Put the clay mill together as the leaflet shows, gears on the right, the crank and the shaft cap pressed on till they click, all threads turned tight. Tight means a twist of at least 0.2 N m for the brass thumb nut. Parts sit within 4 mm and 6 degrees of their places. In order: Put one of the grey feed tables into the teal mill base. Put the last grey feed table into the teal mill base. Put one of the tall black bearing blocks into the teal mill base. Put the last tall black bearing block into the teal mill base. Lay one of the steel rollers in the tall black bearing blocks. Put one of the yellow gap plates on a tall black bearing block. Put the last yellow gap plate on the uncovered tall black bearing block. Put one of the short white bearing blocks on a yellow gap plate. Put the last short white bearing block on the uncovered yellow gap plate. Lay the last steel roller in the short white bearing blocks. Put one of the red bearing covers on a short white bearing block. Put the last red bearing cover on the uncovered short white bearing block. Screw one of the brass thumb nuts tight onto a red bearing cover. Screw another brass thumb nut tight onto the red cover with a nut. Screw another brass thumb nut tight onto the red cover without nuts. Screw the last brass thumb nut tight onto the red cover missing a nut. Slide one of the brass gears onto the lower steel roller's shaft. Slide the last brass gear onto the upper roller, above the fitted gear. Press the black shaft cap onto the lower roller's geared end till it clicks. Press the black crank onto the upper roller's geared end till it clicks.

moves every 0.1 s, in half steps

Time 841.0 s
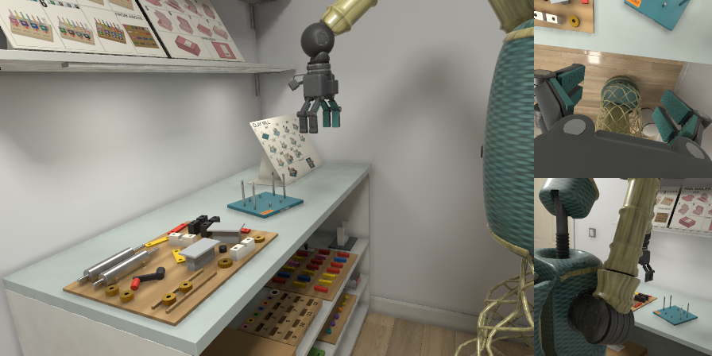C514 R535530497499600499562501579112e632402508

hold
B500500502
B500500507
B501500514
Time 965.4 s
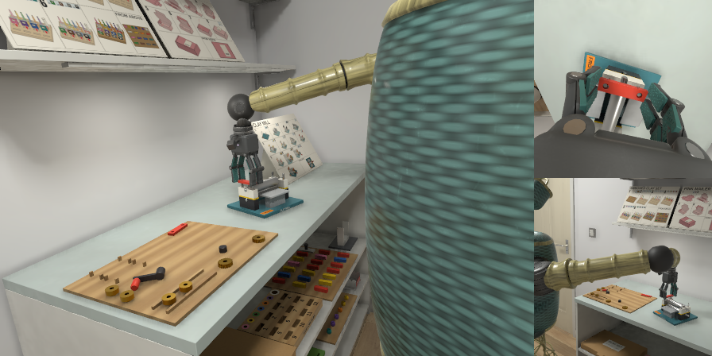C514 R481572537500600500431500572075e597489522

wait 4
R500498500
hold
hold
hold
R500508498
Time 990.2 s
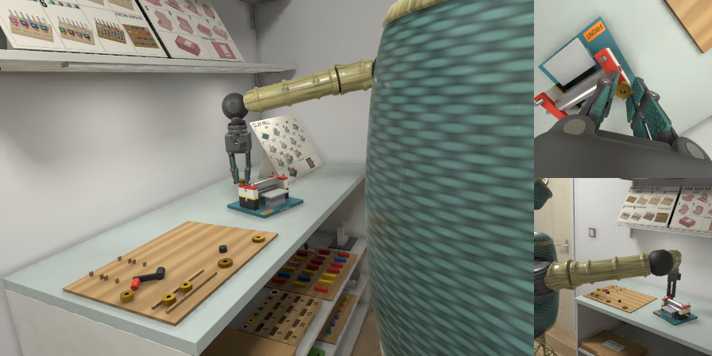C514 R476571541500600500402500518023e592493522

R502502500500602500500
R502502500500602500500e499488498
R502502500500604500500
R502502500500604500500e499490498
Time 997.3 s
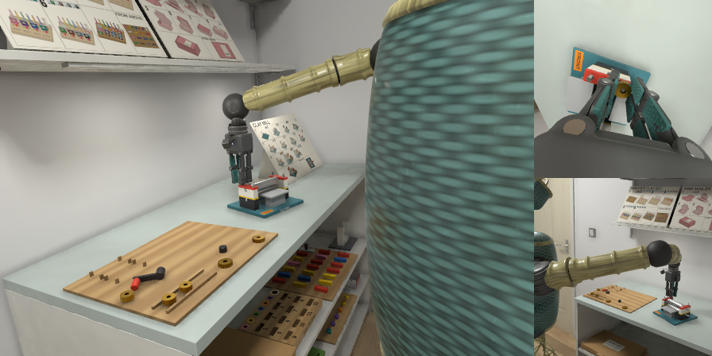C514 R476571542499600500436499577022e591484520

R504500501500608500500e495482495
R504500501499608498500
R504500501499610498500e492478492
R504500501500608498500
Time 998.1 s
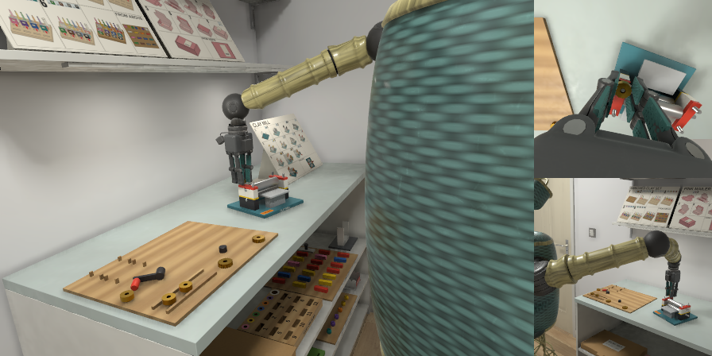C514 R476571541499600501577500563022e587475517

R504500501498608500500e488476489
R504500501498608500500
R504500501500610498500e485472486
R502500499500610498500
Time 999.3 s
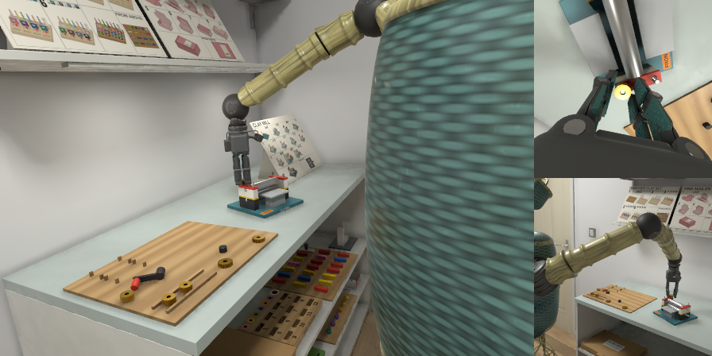C514 R476571542500600500515500401030e576458507

hold
hold
R500500500500454500500e514516511
R500500500500408500500
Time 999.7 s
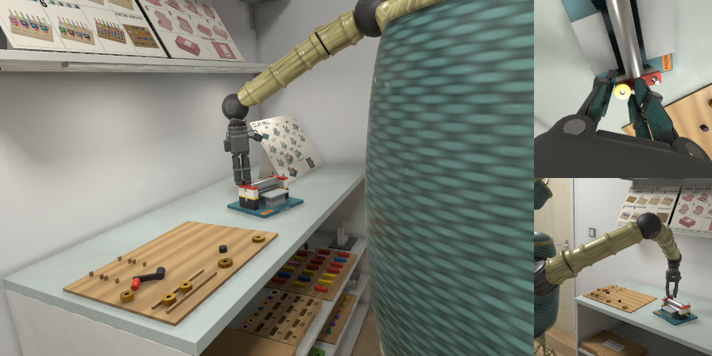C514 R476571541501600500528500404030e577459507

R500502500500392500500e525536524
R498498500500390500500
R500500498500390500500e524536522
R499498498500392500500
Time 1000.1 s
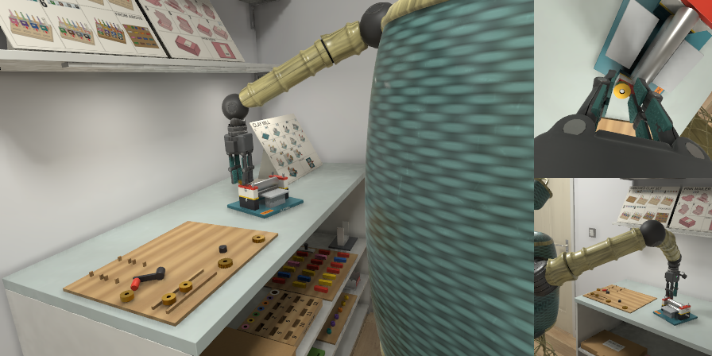C514 R476571541500600500589500454030e582466512

R500500500500394500500e518532519
R500498500500394500500
R502500500500394500500e517532516
R500500498500394500500
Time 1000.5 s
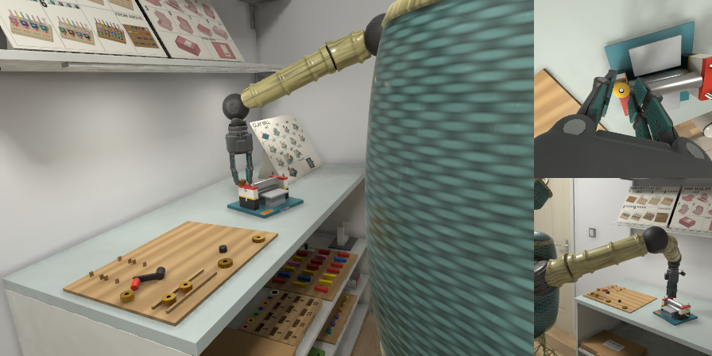C514 R476571542500600501595500531030e586472516

R500500500500394500500e513530513
R499500498500394500500
R497500497500394500500e508528510
R497500497500394500500
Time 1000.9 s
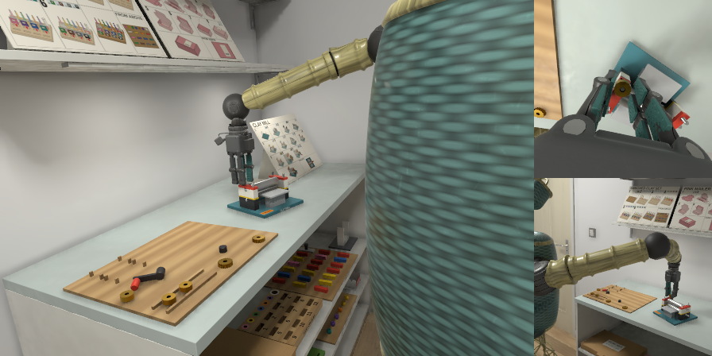C514 R476571541500600500545500590030e588478518

R500500500500394500500e508526510
R500498500500394500500
R500500500502394500500e508524508
R499500498502394500500
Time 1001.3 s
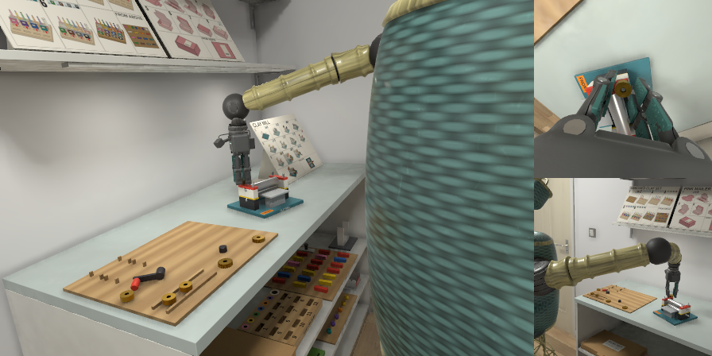C514 R476571542499600500467500595030e590483520

R500500498500394500500e506522508
R500500500500394500500
R500500500500394500500e507520506
R499500498500394500500
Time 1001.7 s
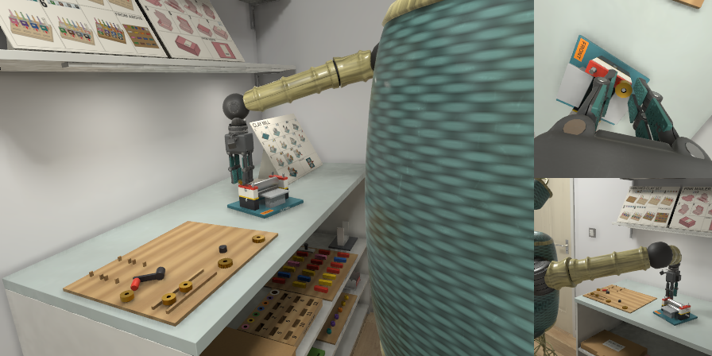C514 R476571542499600500410500543030e591487521

R499500498500394500500e505522505
R498498500502400500482
R500500500500438500500
R500500500500478500500
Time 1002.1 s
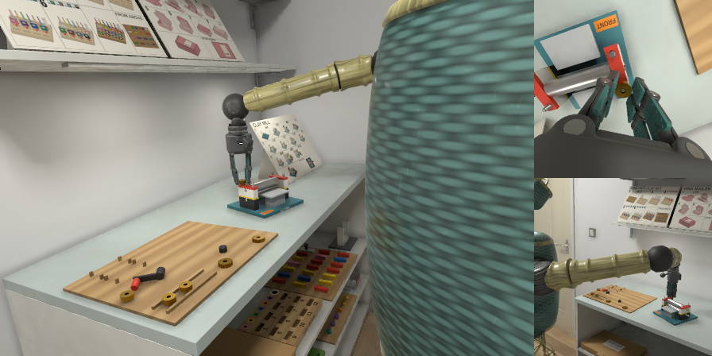C514 R476571542500600499402499479024e592490522

hold
R502500499500508500500
R502500499500544500500e502500500
R502500499500584500500
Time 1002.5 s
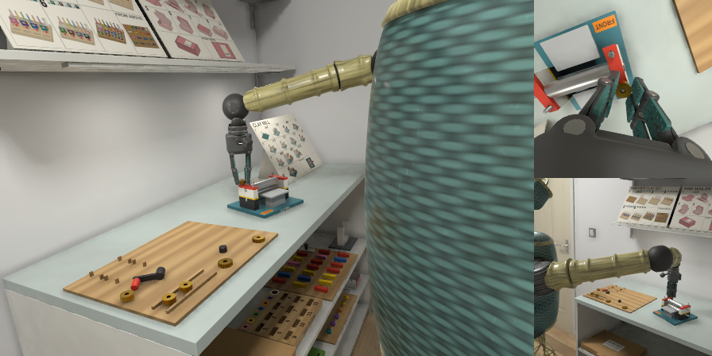C514 R476571542499600500400499490023e592490522

R502500499500604500500e499482496
R502500499500608498500e497484495
R502500500500608498500
R502500500498608500500e495482495
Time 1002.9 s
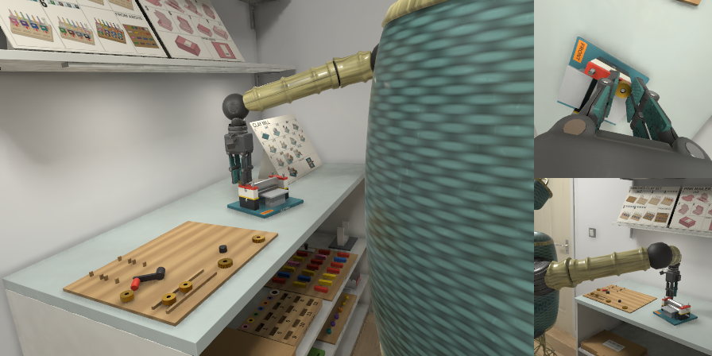C514 R476571542499600500422499563022e591486521

R502500500500608500500
R504500501500608500500e495480495
R502500500500608498500
R504500501499608498500e492480492
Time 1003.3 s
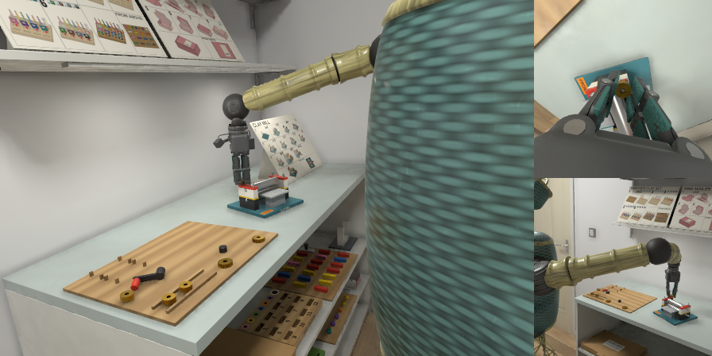C514 R476571542499600500490499599022e589481519

R504500501500608500500
R504500501500608500500e494478492
R504500501500608500500
R504500501499610498500e490476489
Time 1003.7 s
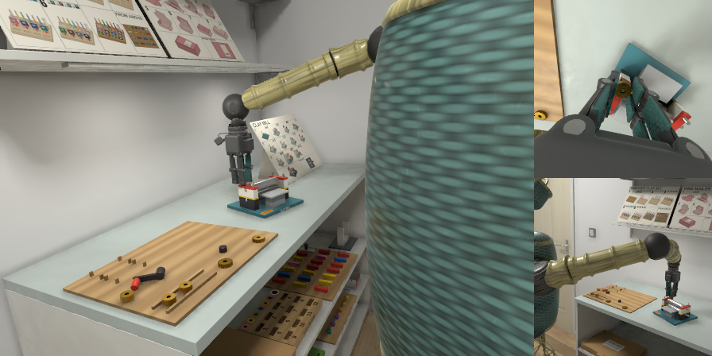C514 R476571541499600501563500578022e588476517

R504500501499610498500
R504500501500608498500e488476489
R504500501500608498500
R504500501500608498500e485472486
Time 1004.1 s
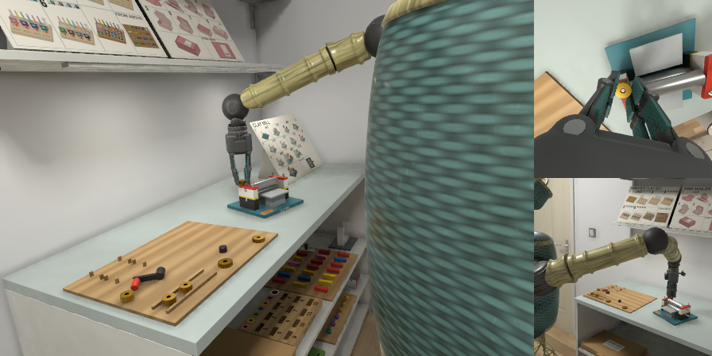C514 R476571541500600500600500509022e585471515

R504500501500608498500
R504500501500608498500e484468482
R504500501500610498500
R506500501500612498500e480466479
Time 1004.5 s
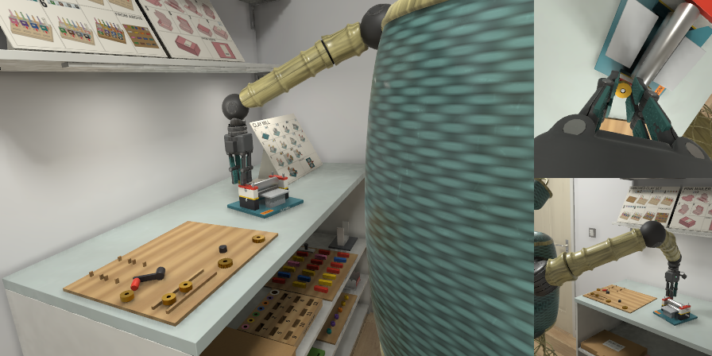C514 R476571541500600500576500435022e581464511

R504500499500614498500
R504500499500606498510e476468478
R506500501500568498509
R504498501
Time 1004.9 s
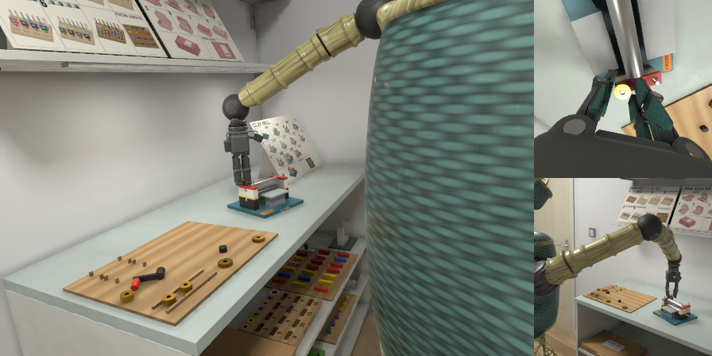C514 R476571542500600500516500401031e577459507

hold
R497500497
R499500498500500500500
hold
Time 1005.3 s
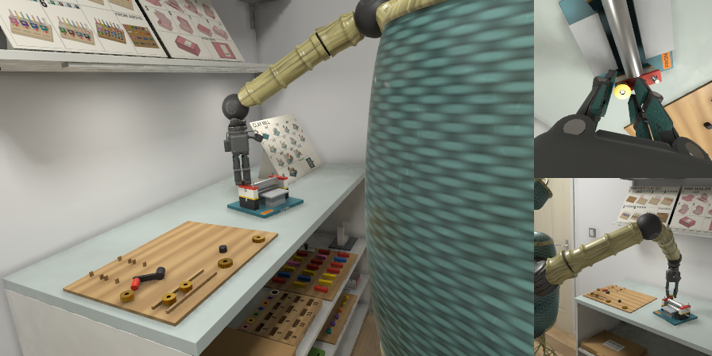C514 R476571541500600500515500401031e577458507

hold
hold
R498500500500454500500
R498500500500408500500e520530521
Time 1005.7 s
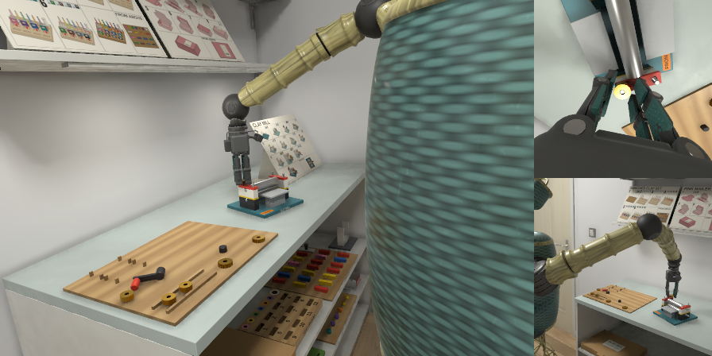C514 R476571541500600500527500404031e577459508

R500500500500390500500
R500498500500388500500e526536522
R499498498500390500500
R500500500500392500500e520534519
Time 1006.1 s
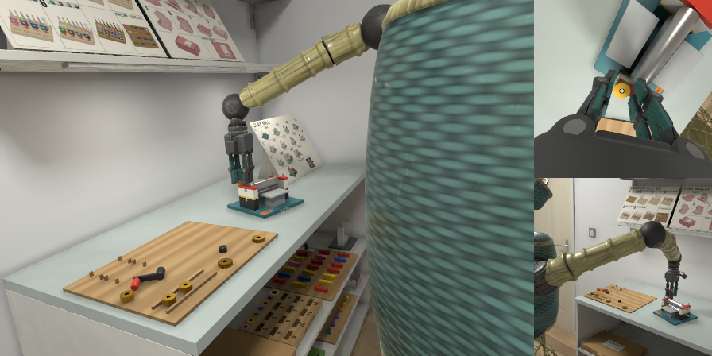C514 R476571542500600500589500455031e582466512

R500500500500394500500
R502500500500394500500e517530516
R500500498500392500500
R500500498500392500500e513530513
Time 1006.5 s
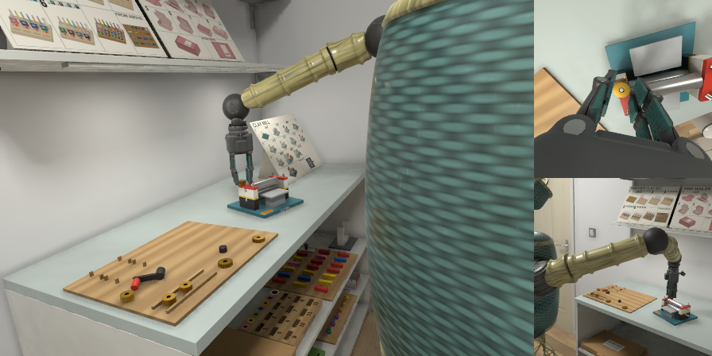C514 R476571542500600500594500533031e586472516

R497498497500394500500e511530513
R498500500500394500500
R498500500500394500500e510526511
R499500498500394500500
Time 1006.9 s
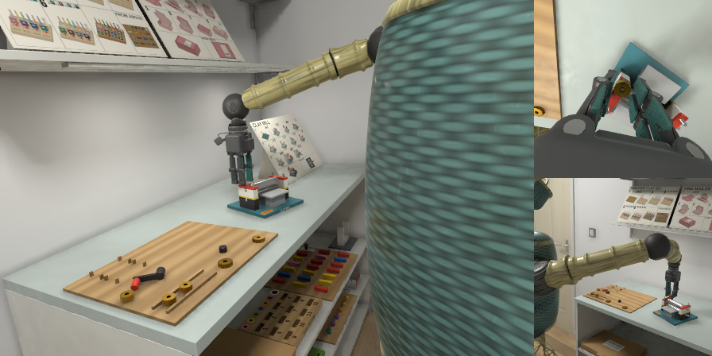C514 R476571542500600500543500590031e588478518

R500500500500394500500e510524509
R500500500502394500500
R500500498502396500500e508522508
R499498498500398500500
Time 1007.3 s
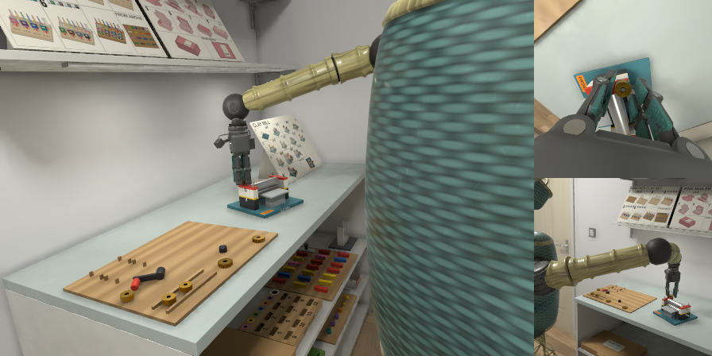C514 R476571541499600500466499594031e590483520

R500500500500398500500e504524507
R500500500500398500500
R500500498500398500500e505520505
R499498498500398500500
